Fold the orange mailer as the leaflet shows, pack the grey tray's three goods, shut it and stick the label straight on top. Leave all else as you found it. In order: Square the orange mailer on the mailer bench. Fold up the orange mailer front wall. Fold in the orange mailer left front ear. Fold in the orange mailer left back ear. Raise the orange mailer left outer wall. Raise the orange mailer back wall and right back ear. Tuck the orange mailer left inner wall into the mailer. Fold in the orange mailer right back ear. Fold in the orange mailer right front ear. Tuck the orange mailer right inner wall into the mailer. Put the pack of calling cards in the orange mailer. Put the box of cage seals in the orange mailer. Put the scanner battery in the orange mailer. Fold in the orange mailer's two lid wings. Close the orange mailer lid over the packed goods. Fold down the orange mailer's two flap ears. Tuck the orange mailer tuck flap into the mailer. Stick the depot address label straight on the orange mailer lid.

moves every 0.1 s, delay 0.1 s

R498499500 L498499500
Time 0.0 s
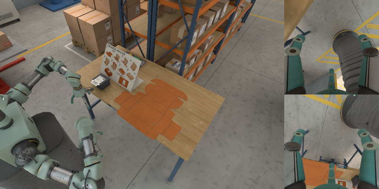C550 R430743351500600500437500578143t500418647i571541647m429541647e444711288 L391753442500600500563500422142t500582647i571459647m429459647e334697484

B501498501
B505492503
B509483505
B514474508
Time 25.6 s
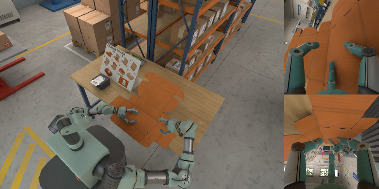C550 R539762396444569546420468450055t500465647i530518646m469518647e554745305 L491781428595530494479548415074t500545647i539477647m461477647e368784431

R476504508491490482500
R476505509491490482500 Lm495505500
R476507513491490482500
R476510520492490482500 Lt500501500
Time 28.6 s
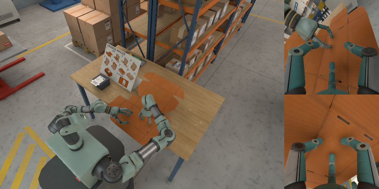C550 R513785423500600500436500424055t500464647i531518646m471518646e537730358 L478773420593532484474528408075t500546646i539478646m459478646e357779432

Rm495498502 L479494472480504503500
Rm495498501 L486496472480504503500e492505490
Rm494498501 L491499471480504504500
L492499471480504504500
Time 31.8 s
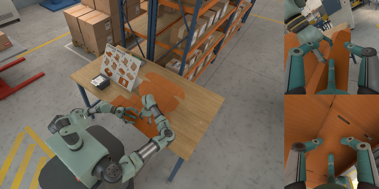C550 R513785423500600500435500424056t500465647i532517646m468516646e537730358 L489768415594517471471498404065t500545647i539477646m472483646e370785429

Rm502506501 Lm487484501
Lm485483500
Rm502507501 Lm483482500
Rm502506501 Lm481482500
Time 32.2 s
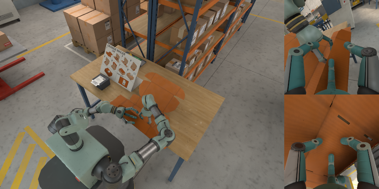C550 R513785423500600500435500424056t500464647i531517646m469517646e537730358 L489768415594518471471499404066t500545647i539477646m471482646e370785429

Ri496501501m502506501 Lm480481500
Rt500501500 Lm478481499
Lm477481499
Ri496502501 Lm476481498
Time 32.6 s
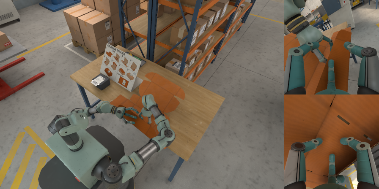C550 R513785423500600500435500424056t500464647i531516646m470519646e537730358 L490768415594517471471499404069t500545647i539477646m469480646e370785429

Rm501503502 Lm476481498
Rm500503502 Lm475481498
Ri497503502m500502502 Lm474481498
Ri497503501 Lm474480497
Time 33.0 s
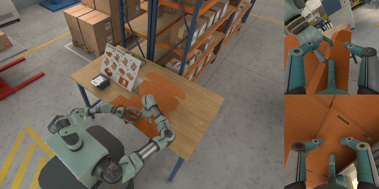C550 R513785423500600500436500424055t500464647i530516646m470519647e537730358 L490768415594517471471499404070t500545647i539477646m466479646e370785429

Ri497504501m500502501 Lm473480497
Ri498504501
Lm473481496
Ri498505501m500501501 L501506504500500500500m473481496
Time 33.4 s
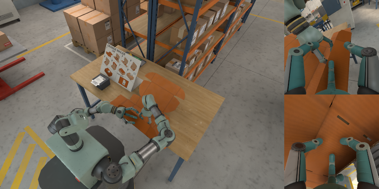C550 R513785423500600500436500424055t500465647i530516646m469519647e537730358 L490768415594517471471499404072t500545647i539477646m464478647e370785429

L496499502493499502500m472481495
Ri499505501 L490492500486498504500
L480489501480497506500m474483495
Ri499505501m500500501 L471490504479497507500m480488496
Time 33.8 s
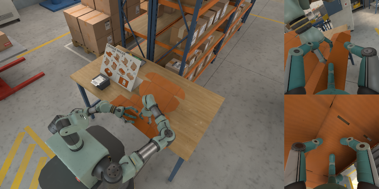C550 R513785423500600500436500423055t500465647i530517646m470520647e537730358 L488765415594517471473488404082t500545647i539477646m452469646e370785429

Rt500499500i499505501m499499501 L462493508478496506500m489494498
L455497512479497506500m497499500e456493491
Rm498498501 L451503515481498506500m504502501e451489490
L451506518486499506500m509505502e450483492
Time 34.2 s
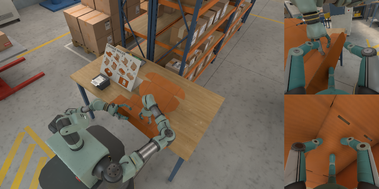C550 R513785423500600500436500423056t500465646i531517646m470520646e537730358 L474763418594517471479461410090t500545647i539477646m440464644e359784427

Ri499506502 L453508520492502506500m515510502e454478496
Rm498498502 L457507521498504506500m515511502
Rm498497502 L459507521501505506500m512508501
Rm497497502 L463507519502505505500m507505500
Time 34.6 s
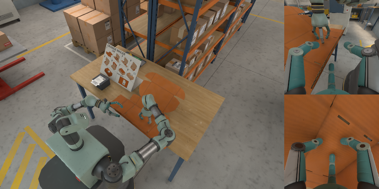C550 R513785423500600500436500423056t500464647i531517646m470519646e537730358 L457766426592522467481451415078t500545647i539477646m456474647e341777425

L475504513501504503500
Ri499507502m497497501
Rm496497501 L498500501
Rm496497501
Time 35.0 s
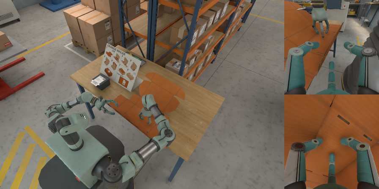C550 R513785423500600500436500423055t500464647i530518647m470519647e537730358 L448768430590525463479451415074t500545647i539477646m461477646e333770426

hold
Rm496497501
Ri502503502 L501499499
L506497507500501500500
Rt500501500i503502502m495497502 L516494521500503500500
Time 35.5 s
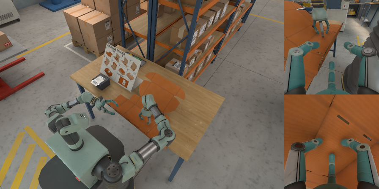C550 R513785423500600500436500423055t500464647i528521646m470518646e537730358 L448768430590525463479451415074t500545647i539477646m461477646e333770426

L527491529
Ri504501502 L537490528
Ri504500502 L542490516501501501500
Ri505500502m494497501 L545492502501502502500m502499500
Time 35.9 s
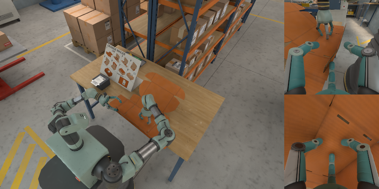C550 R512785423500600499436499423055t500464647i529521646m471518646e537730358 L456765439588525461477451416075t500545647i539477646m459478646e344770433

Ri505499502m493498501 L544494488502505504500
L540497476504509506500m504500500
Ri506498502 L530499471504512507500
Rm494499502 L519501471504514506500m503501500
